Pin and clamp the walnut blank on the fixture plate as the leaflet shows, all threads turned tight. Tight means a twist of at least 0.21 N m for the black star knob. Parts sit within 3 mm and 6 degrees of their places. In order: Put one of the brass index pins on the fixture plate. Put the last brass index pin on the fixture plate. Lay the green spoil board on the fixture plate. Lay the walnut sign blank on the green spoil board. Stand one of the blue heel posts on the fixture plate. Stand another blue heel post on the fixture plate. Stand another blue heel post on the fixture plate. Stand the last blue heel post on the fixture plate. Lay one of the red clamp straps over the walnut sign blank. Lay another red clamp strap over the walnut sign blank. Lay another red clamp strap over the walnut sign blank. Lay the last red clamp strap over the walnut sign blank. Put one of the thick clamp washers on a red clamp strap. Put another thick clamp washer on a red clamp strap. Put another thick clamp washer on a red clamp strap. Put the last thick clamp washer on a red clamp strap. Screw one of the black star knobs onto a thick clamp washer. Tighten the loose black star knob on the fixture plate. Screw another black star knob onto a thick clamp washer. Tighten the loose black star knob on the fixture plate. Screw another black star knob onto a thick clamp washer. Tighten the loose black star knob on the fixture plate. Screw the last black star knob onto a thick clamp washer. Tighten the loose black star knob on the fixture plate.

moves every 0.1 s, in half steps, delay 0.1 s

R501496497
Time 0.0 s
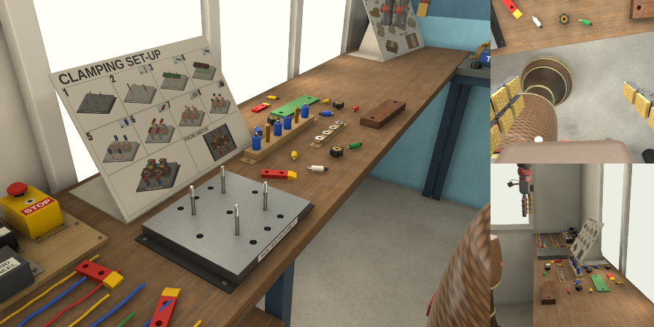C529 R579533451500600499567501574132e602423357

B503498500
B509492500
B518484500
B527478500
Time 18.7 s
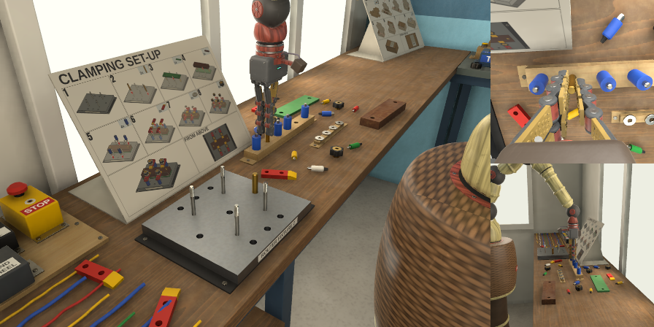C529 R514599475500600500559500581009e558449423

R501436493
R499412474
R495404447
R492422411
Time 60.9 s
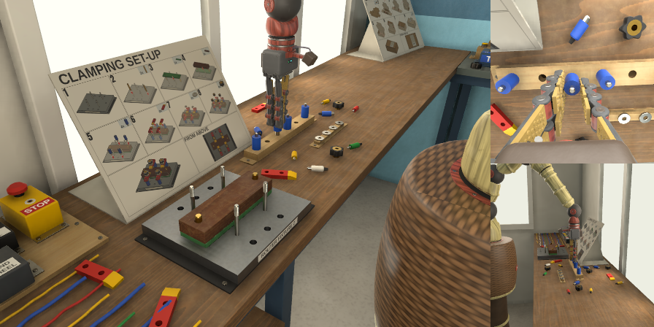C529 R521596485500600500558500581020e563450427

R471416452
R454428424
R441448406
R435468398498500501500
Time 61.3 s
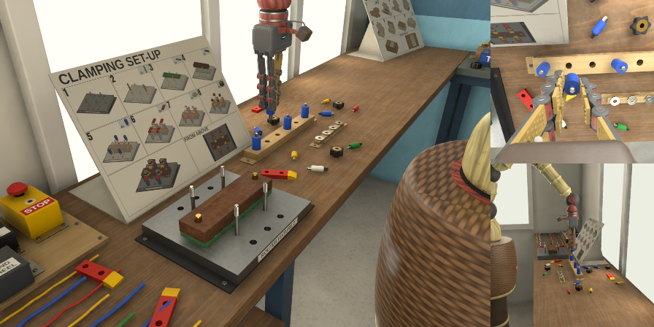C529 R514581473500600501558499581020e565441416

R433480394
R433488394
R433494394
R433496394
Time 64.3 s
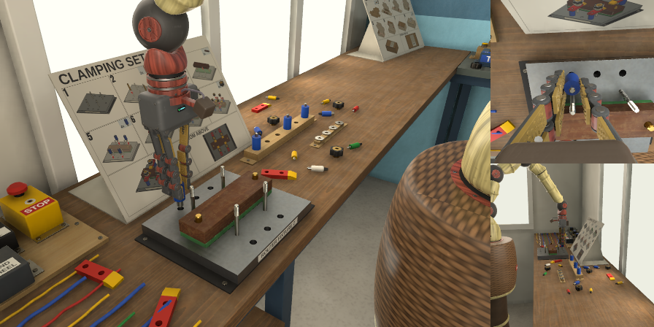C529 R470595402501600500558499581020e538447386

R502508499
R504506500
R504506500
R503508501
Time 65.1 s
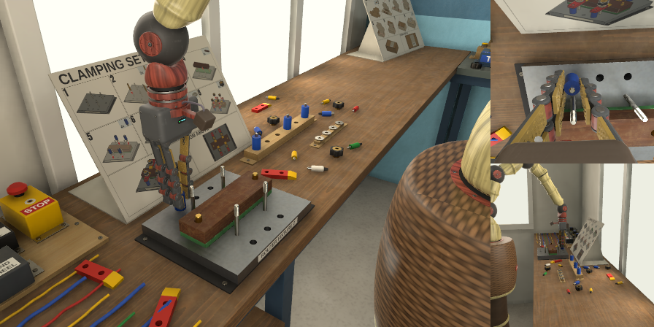C529 R470600402501600500558499581020e536450387

hold
hold
R504502500500500500512
R504500500
hold
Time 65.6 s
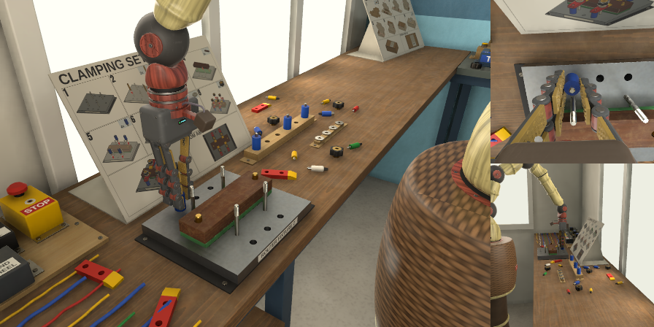C529 R470601402501600500558499581020e535450387

hold
hold
R503496501
hold
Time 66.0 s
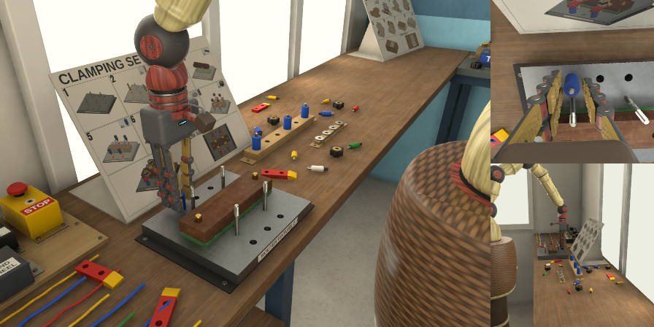C529 R470601402501600500558499581032e535450387

hold
R504496498
hold
hold
R503490501
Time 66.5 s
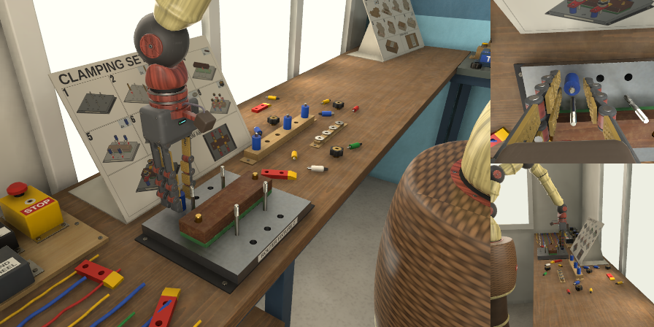C529 R470601402501600500558499581032e535450387

R503482501
R503462501
R504446500
R508432507
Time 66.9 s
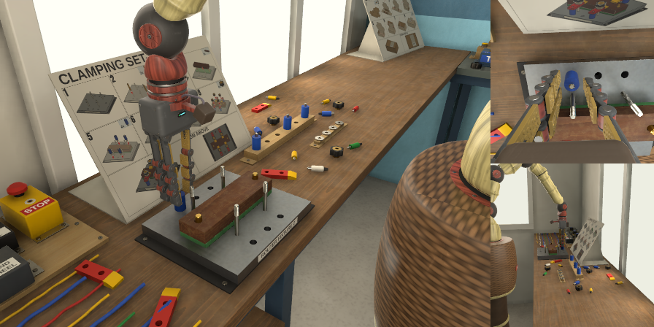C529 R470594402501600500558499581032e539446386

R515434517500500500504
R530454546
R548478575
R561492598
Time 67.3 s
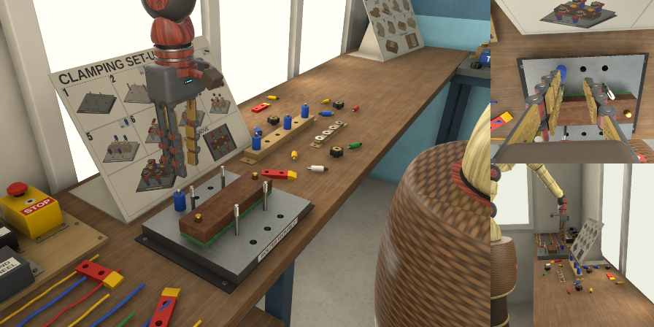C529 R475585411501600500558500581032e547441389

R567496608
R569496611
R571496610
R571498610
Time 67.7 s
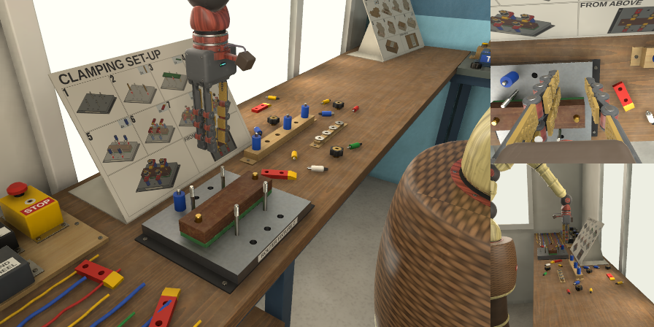C529 R488584434500600499558501581036e554440399

R569498611503500501500
R568500609
R565504602
R550514580
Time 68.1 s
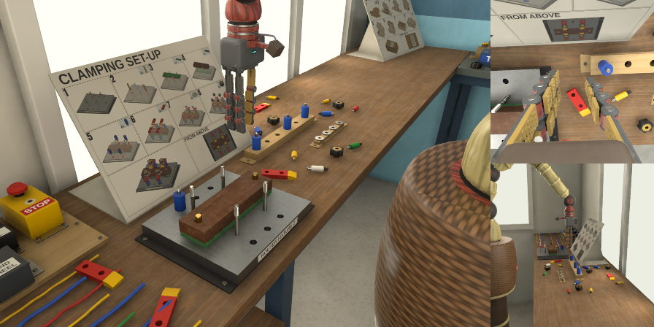C529 R500585455499600499559501581036e558440406

R535520557
R521520530
R508512512
hold
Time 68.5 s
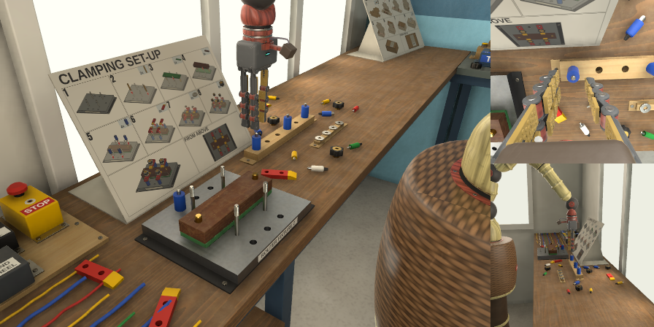C529 R506589465500600499559501581036e559443414

R501498497
hold
hold
R503502501
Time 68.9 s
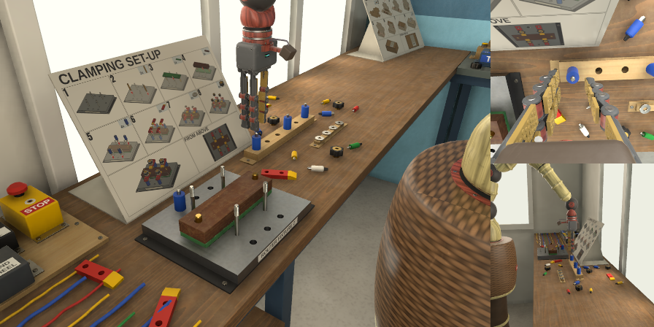C529 R506589465500600500558500581036e559444414

R504510498
R504524498
R505536497
R504542498
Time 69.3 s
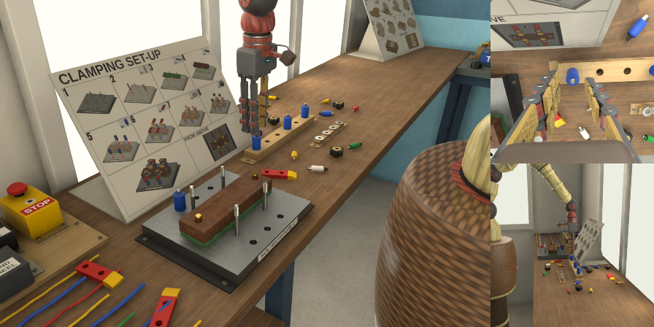C529 R506593465500600500558500581036e558445415

R504538498
R502524499
R504510498
R503500501
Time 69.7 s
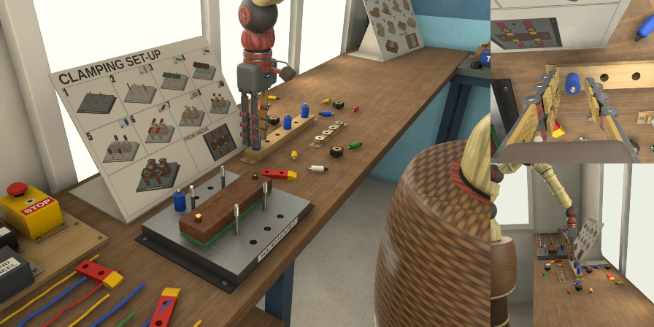C529 R507601465500600500558500581036e555449418

hold
hold
R502498499500500500474
hold
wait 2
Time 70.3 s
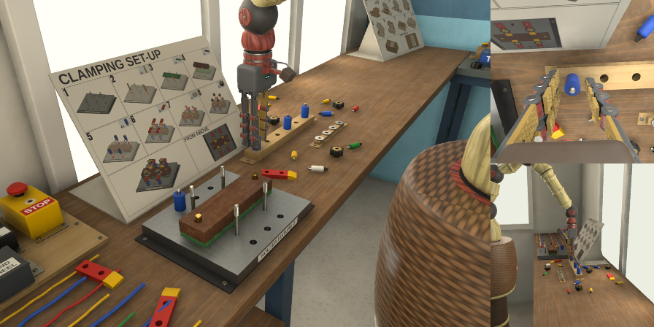C529 R507601465500600500558500581036e554450419

hold
hold
hold
hold
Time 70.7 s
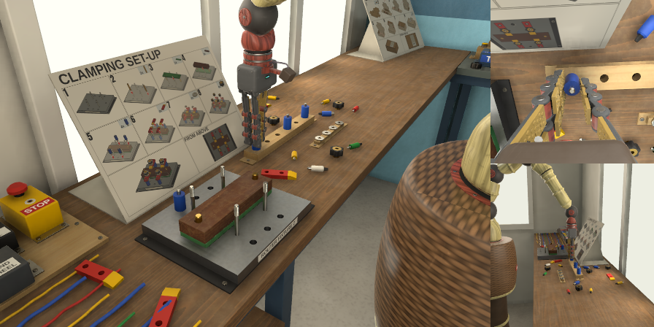C529 R507601465500600500558500581021e554450418

hold
hold
hold
hold
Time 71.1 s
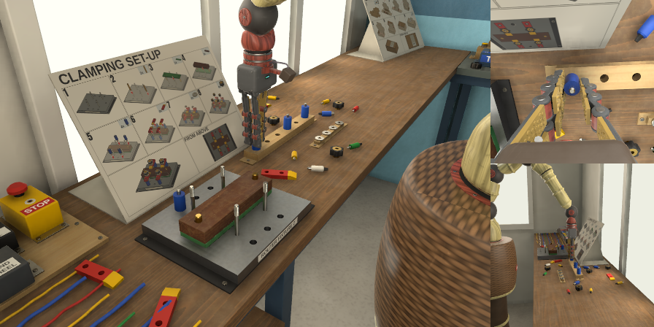C529 R507601465500600500558500581020e555450418

R502492499
R502482499
R502464499
R496450495
R470448478
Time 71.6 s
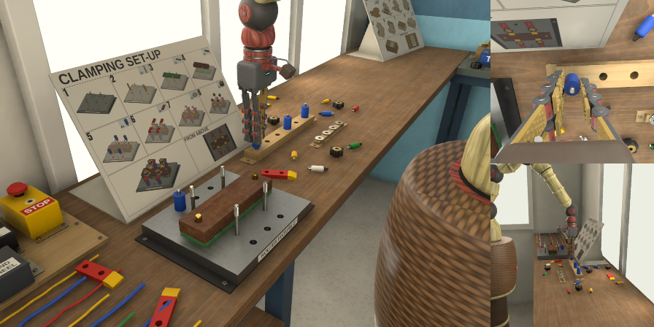C529 R507598465500600500558500581020e556448417

R442456456
R418474437
R409490423
R423496405
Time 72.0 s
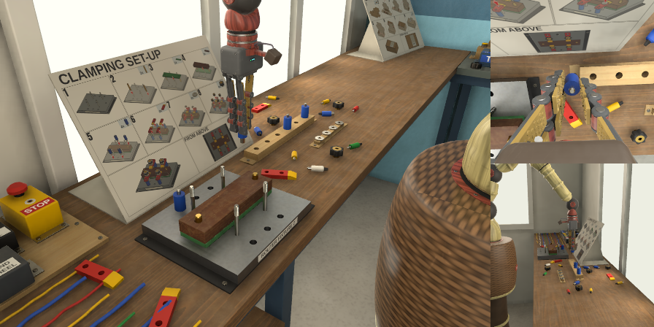C529 R493590455501600500559499581020e551445408

R443496392
R470498384
R487500387
R499508408
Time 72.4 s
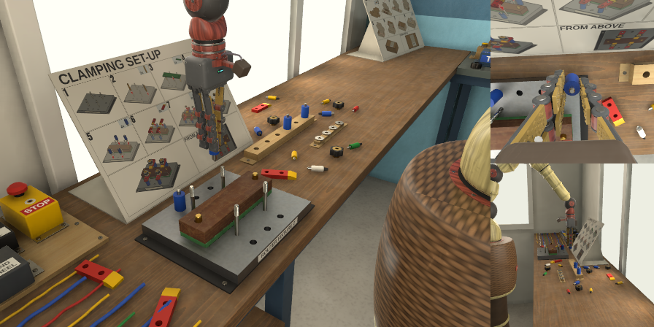C529 R483590432501600501559499581020e548443397

R500516434
R502518466
R501512488
hold
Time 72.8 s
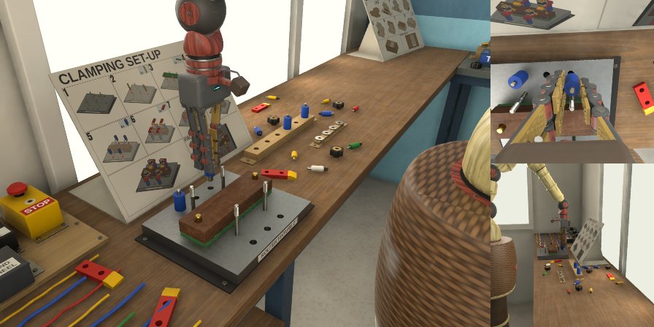C529 R482593420500600500558499581020e546444394

R504498500
hold
hold
hold
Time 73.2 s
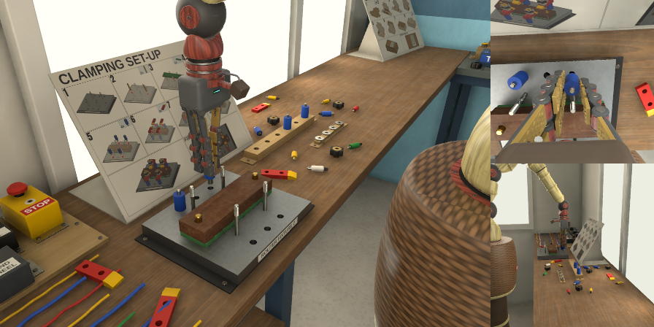C529 R482594420500600500558500581020e546444394

R502500499
R504506500
R504508500
R504508500
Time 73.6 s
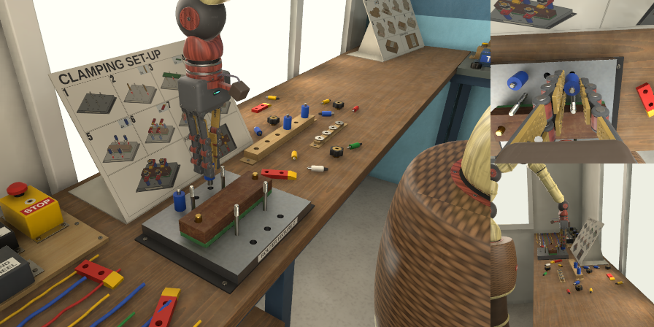C529 R482595419500600500558500581020e546445394

R502508499
R502508499
R503506501
R504508500498500501500
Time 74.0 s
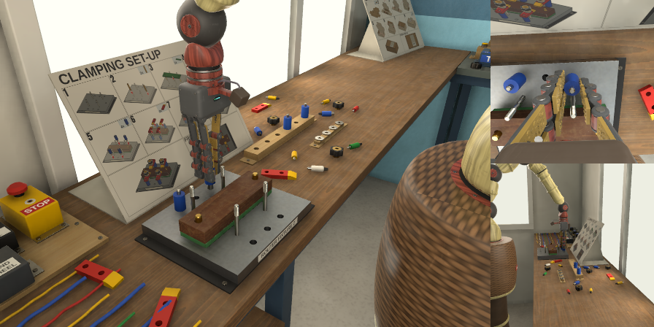C529 R482597419500600500558500581020e544446395

R504508500
R502508499
R502508499
R502508499
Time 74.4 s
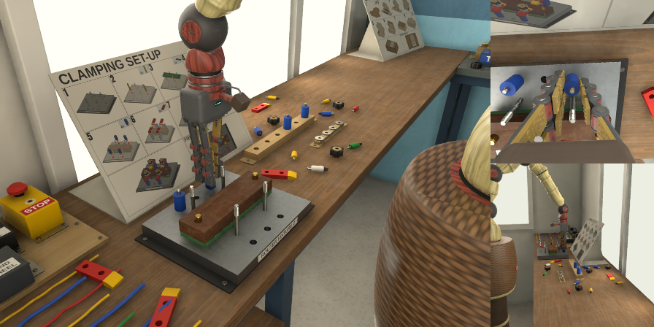C529 R483600419500600499559501581020e543447396

hold
hold
R504502500500500500512
R504500500
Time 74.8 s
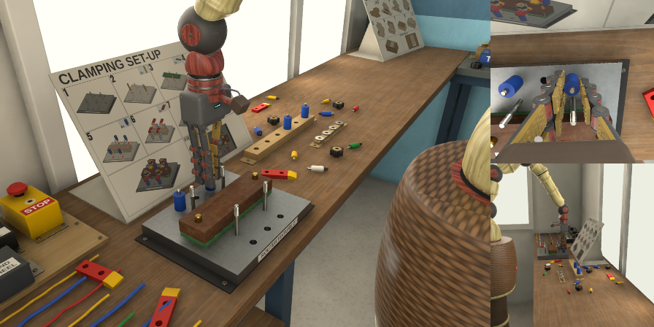C529 R482601419500600500558500581020e542448396

hold
hold
hold
hold
hold
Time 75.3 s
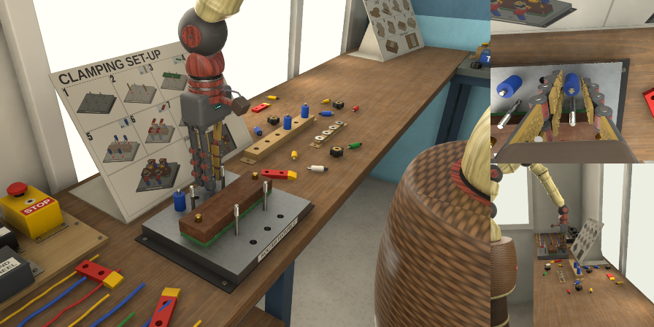C529 R483601419500600500559500581030e542448396

R502494499
hold
hold
hold
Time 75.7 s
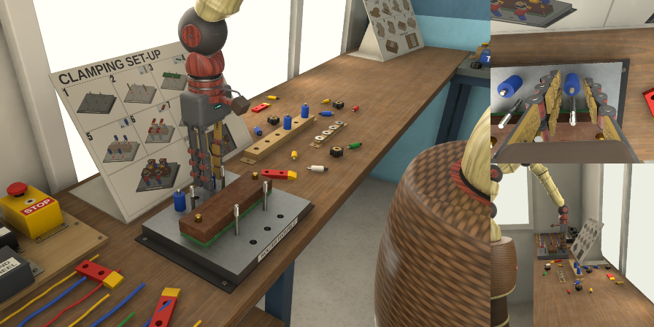C529 R483601419500600500559500581032e543448396

R503490501
R503482501
R503462501
R504444500
R508432507
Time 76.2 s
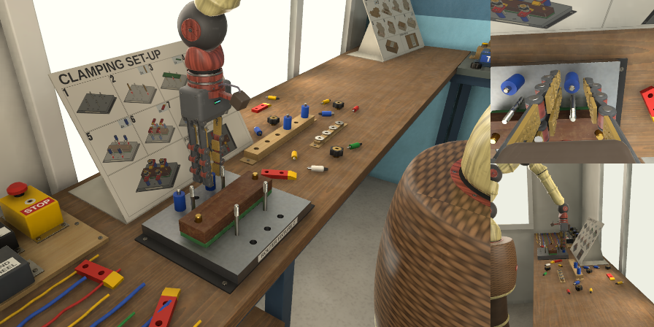C529 R482596420500600500559500581032e546444394

R517434518499500498504
R532454549
R549478578500500500500
R563492599
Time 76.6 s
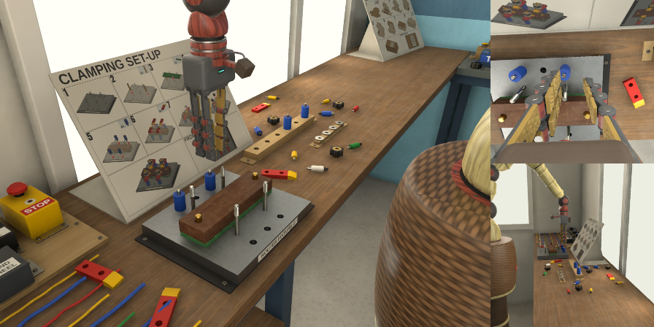C529 R485585424500600500558500581032e552440394

R569496607
R575498611
R575498611
R574498611
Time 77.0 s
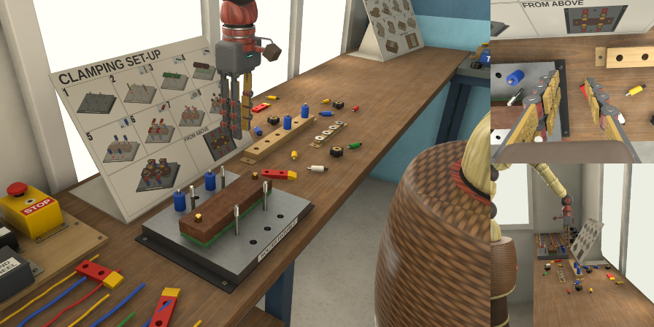C529 R499584446499600499558501581036e559439404

R572498612
R573498614
R574498613
R573500610504500498500
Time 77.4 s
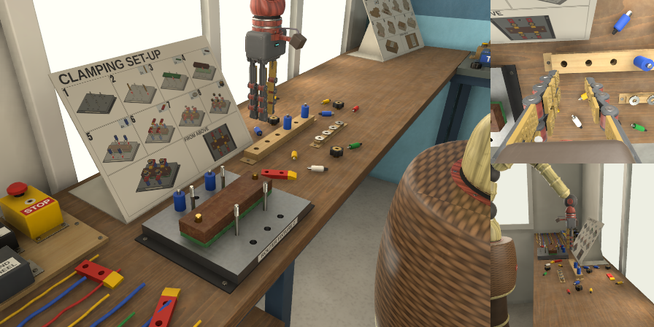C529 R513584470499600499558502581036e564441415

R567504601
R552514579
R537522556
R520520528
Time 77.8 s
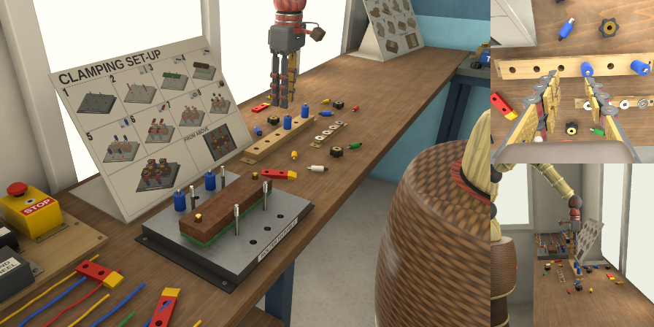C529 R526586492499600499558501581036e568445426

R507512510
hold
hold
hold
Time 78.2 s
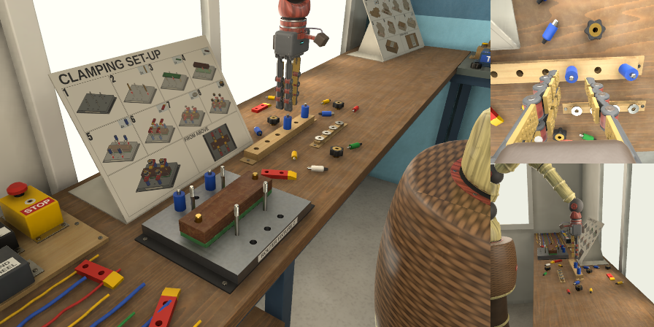C529 R528589496500600500558500581036e568448429

hold
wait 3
R498496496
hold
hold
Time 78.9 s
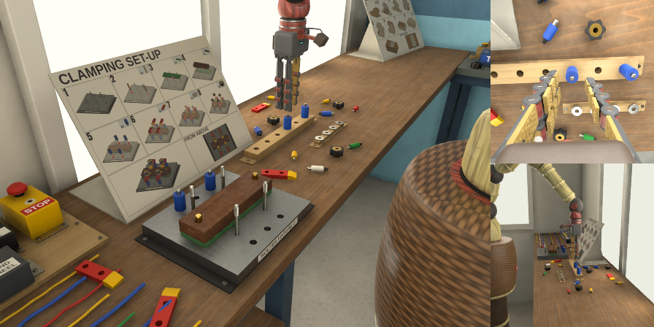C529 R528589496500600500558500581036e568448429

hold
R501502497
R503510497
R503524497
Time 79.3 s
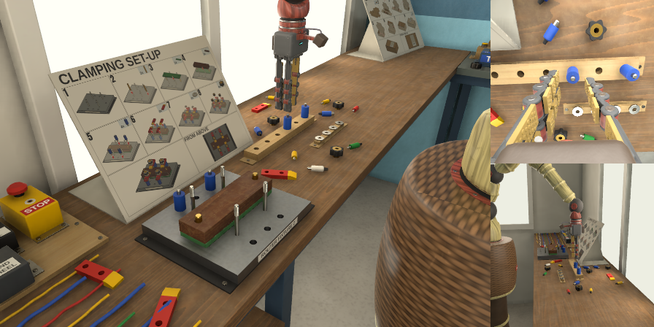C529 R528591495500600500558500581036e568448430

R502536499
R501542497
R501538497
R501524497
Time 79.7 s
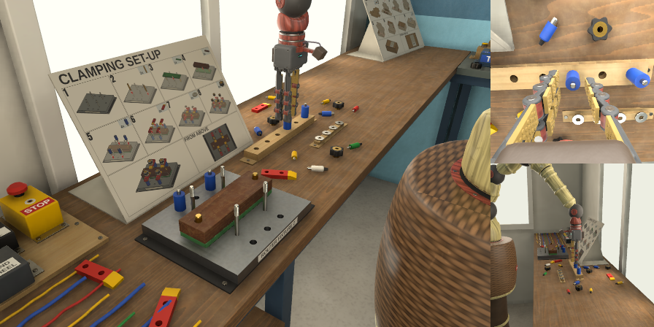C529 R528598495500600500558500581036e566452432

R501510497
hold
hold
R502496499500500500474
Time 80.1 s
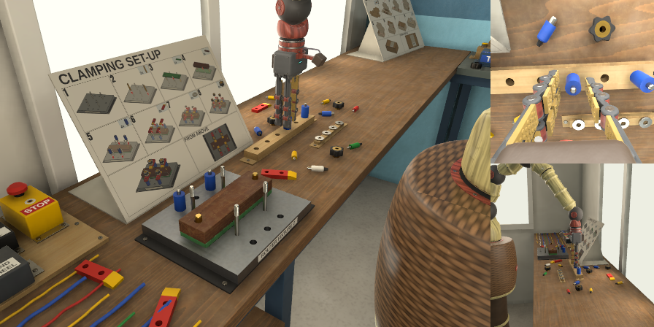C529 R528601495500600500558500581036e565454434

hold
R499498498
hold
hold
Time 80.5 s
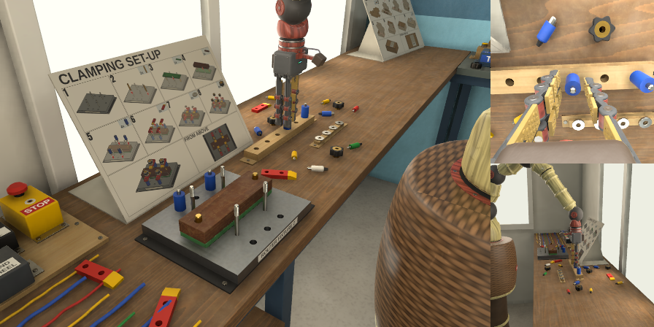C529 R528601495500600500558500581026e565454434

hold
hold
hold
hold
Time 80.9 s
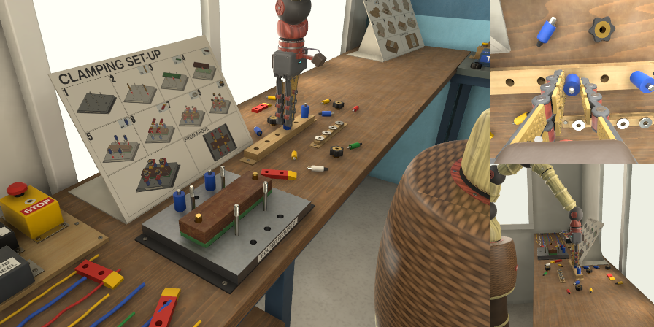C529 R528601495500600500558500581020e565454434

hold
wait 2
R501492497
R501482497
R501460497
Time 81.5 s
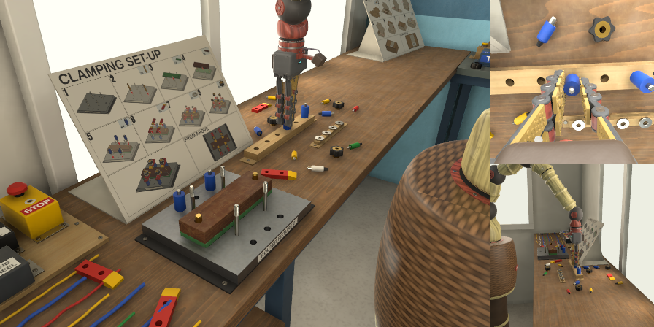C529 R528601495500600500558500581020e565453433

R502440490
R502430462
R501432427
R502450395
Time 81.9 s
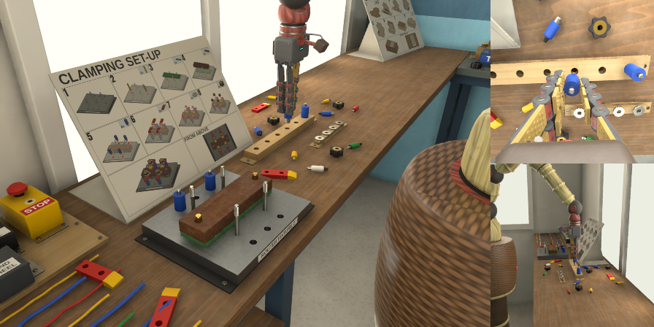C529 R528591493500600500558500581020e568447428

R504468379
R503486373
R502494371
R502498371
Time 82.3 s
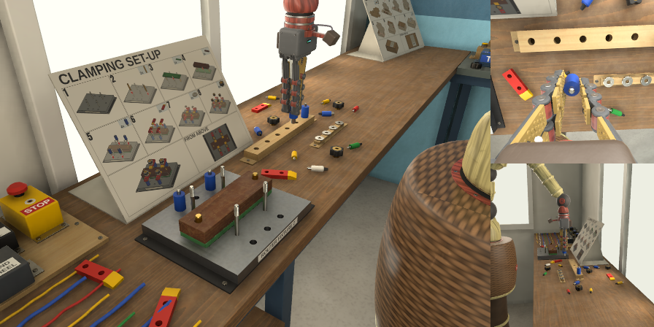C529 R529583465500600501558499581020e574435407

R502498371
R501498369
R499498368
R495498370
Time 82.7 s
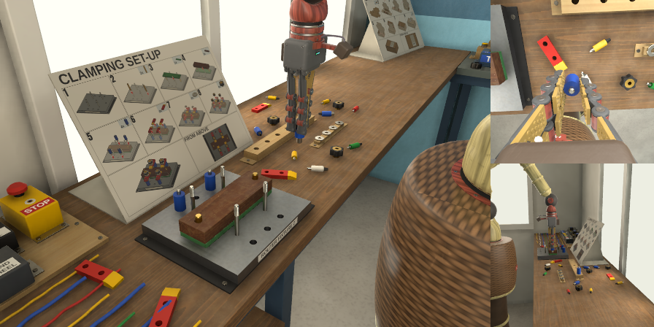C529 R530583438500600501558499581020e578431391

R490500373
R478498376
R464500380
R450510396
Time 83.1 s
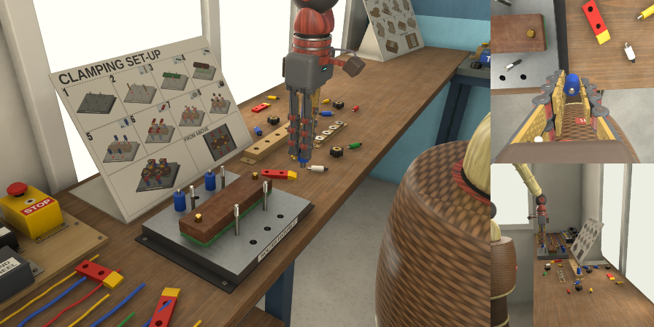C529 R527583411501600502558498581020e581429381

R445522413
R456536443
R475544470
R495534489497500503500
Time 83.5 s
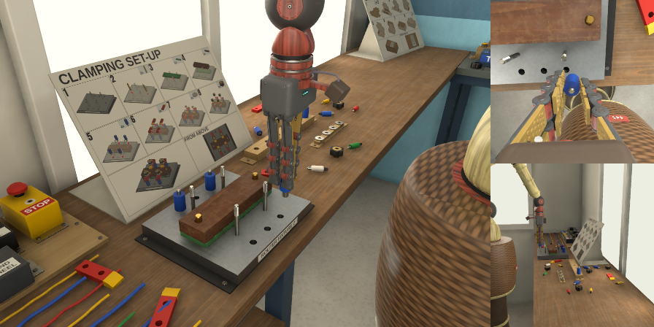C529 R517589395501600501558498581020e570433380

R501516497
hold
hold
R500498500
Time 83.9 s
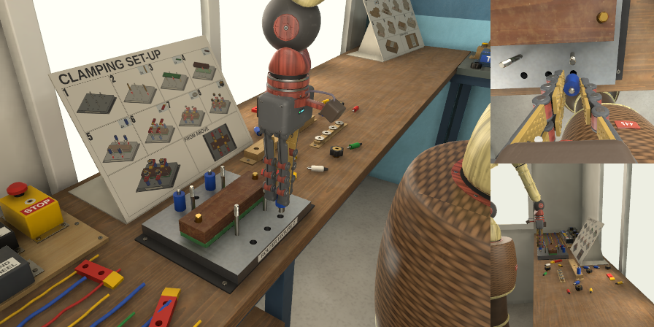C529 R517593395500600500558500581020e569434380

hold
hold
hold
R505496502
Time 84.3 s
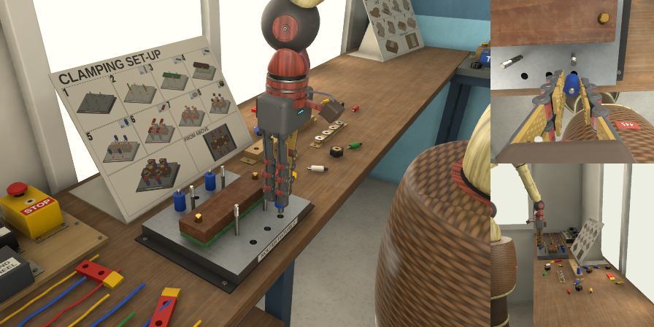C529 R516593395500600500558500581020e568434380

hold
hold
R503496501
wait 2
R503498501
